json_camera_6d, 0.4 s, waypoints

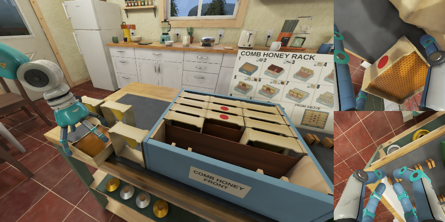R 487 164 17, 3 82 57, 10 -57 82, 22, tips 0 -18 123, 18 0 123, 0 18 123, -18 0 123. L -264 86 424, 20 82 54, 44 -57 70, 126, tips 0 70 123, 93 0 111, 0 -69 123, -96 0 109. Base. Head 28 34. Camera 358, 0 -83 -56
{"right": {"position": [0.487, 0.164, 0.017], "rotation": [-0.994, -0.038, 0.101, 0.104, -0.569, 0.816], "gripper": 0.022, "thumb": [0.000, -0.018, 0.123], "index": [0.018, 0.000, 0.123], "middle": [0.000, 0.018, 0.123], "ring": [-0.018, 0.000, 0.123]}, "left": {"position": [-0.264, 0.086, 0.424], "rotation": [-0.877, -0.098, 0.471, 0.438, -0.566, 0.699], "gripper": 0.126, "thumb": [0.000, 0.070, 0.123], "index": [0.093, 0.000, 0.111], "middle": [0.000, -0.069, 0.123], "ring": [-0.096, 0.000, 0.109]}, "base": [0.000, 0.000, 0.000], "head": [0.496, 0.599]}

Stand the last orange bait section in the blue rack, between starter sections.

{"right": {"position": [0.487, 0.164, 0.017], "rotation": [-0.994, -0.038, 0.100, 0.104, -0.568, 0.816], "gripper": 0.022, "thumb": [0.000, -0.018, 0.123], "index": [0.019, 0.000, 0.123], "middle": [0.000, 0.018, 0.123], "ring": [-0.018, 0.000, 0.124]}, "left": {"position": [-0.264, 0.093, 0.429], "rotation": [-0.877, -0.100, 0.470, 0.439, -0.566, 0.698], "gripper": 0.126, "thumb": [0.000, 0.070, 0.123], "index": [0.096, 0.000, 0.108], "middle": [0.000, -0.070, 0.123], "ring": [-0.096, 0.000, 0.109]}, "base": [0.000, 0.000, 0.000], "head": [0.497, 0.599]}
